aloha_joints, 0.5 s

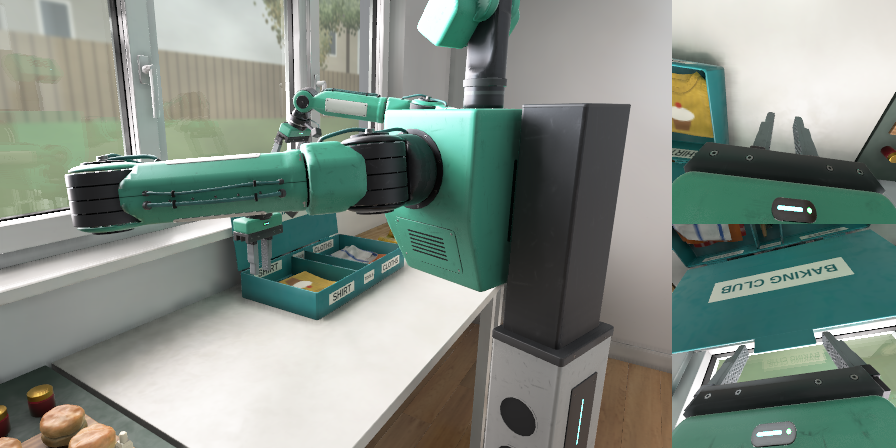R joints 102 10 -92 50 89 -73 22, 841 -39 391, 42 15 -90, -33 94 0, 109. L joints 82 65 -89 131 84 -88 84, 429 277 195, 0 0 -100, -31 95 0, 28. Torso joints 687. Base. Camera -470 733 543, 78 -58 -24, -60 -80 0
[1.439, 1.139, -1.554, 2.284, 1.460, -1.528, 1.459, 0.25, 1.778, 0.168, -1.599, 0.875, 1.555, -1.276, 0.391, 0.99, 0.687, 0.000, 0.000, 0.000]

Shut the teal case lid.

[1.439, 1.139, -1.554, 2.285, 1.460, -1.528, 1.459, 0.25, 1.764, 0.157, -1.599, 0.856, 1.548, -1.266, 0.383, 0.99, 0.687, 0.000, 0.000, 0.000]
